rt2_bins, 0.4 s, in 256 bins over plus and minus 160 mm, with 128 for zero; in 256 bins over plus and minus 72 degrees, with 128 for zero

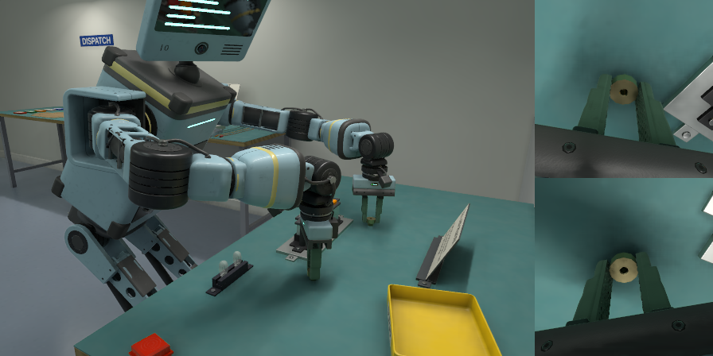R 547 -256 23, 0 -1 -100, -35 94 -1, 25. L 652 81 24, 1 0 -100, -99 -15 -1, 25. Base. Camera 668 -997 442, -28 92 -28, 96 29 0

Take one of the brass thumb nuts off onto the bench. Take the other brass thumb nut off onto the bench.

0 128 128 128 128 128 128 158 128 128 128 128 128 128 158 128 128 128
